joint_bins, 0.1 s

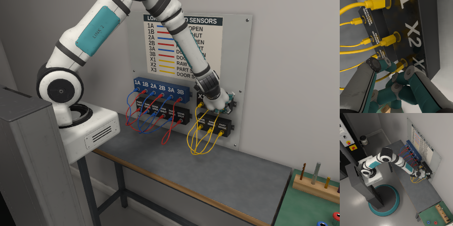R joints 32 38 112 -77 -22 120, 634 -254 1130, 65 3 -76, 28 -94 20, 21, tips 0 -14 143, -14 4 120, 15 22 108, -9 12 147, 20 7 92. Torso joints 933. Base. Camera -322 -642 1646, 73 51 -46, 56 -83 -4

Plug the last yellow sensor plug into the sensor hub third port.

128 128 128 128 128 128 29 128 129 127 128 128 128 128 128 128 128 128 128 128 128 128 128 128 128 128
